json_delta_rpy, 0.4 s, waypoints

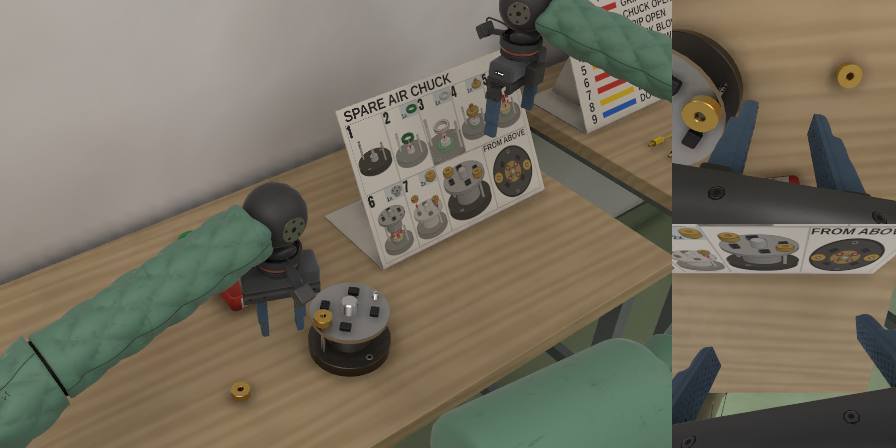R 532 -681 245, 0 0 -100, 0 -100 0, 110. L 568 -136 120, 0 0 -100, 56 83 0, 42. Camera -40 418 986, 52 -57 -64, -75 -67 -1

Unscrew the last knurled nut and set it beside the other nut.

{"right": {"position": {"x": 0.1, "y": -0.2, "z": -0.2}, "rotation": {"roll": 0.0, "pitch": -0.1, "yaw": 0.0}}, "left": {"position": {"x": -18.5, "y": -58.1, "z": 9.2}, "rotation": {"roll": -0.3, "pitch": 0.2, "yaw": -38.8}}}
